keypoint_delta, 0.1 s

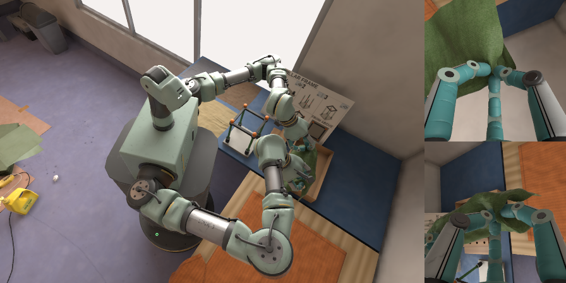R 373 707 297, 70 71 -10, -71 67 -21, 5, tips 0 -3 144, 14 8 144, -10 6 144. L 423 706 436, 67 71 -24, 35 -1 94, 6, tips 0 6 145, 14 -8 144, -9 -7 144. Base. Camera 1875, 6 85 53, 100 -7 0

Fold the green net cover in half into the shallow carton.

R499500503498502498504496500t500502499i498499499m502499499 L499500502499500495503499506t500496498i499500500m503503498 B500500500
